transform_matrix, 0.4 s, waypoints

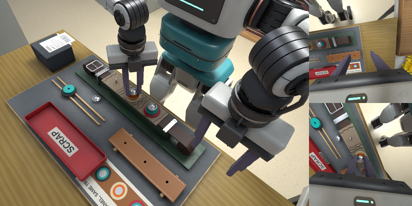R 401 1 105, 0 0 -100, -81 59 0, 26. L 471 309 202, 0 0 -100, 3 100 0, 78. Base. Camera 703 304 602, -50 -35 -79, -65 76 7
right matrix: -0.586 -0.810 -0.001 0.401 -0.810 0.586 0.002 0.001 -0.001 0.002 -1.000 0.105; gripper: 0.026
left matrix: -0.999 0.033 0.002 0.471 0.033 0.999 -0.004 0.309 -0.002 -0.004 -1.000 0.202; gripper: 0.078
base: 0.000 0.000 0.000

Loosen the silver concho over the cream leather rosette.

right matrix: -0.550 -0.835 -0.001 0.401 -0.835 0.550 0.002 0.002 -0.001 0.002 -1.000 0.105; gripper: 0.041
left matrix: -0.999 0.033 0.002 0.471 0.033 0.999 -0.004 0.310 -0.002 -0.004 -1.000 0.202
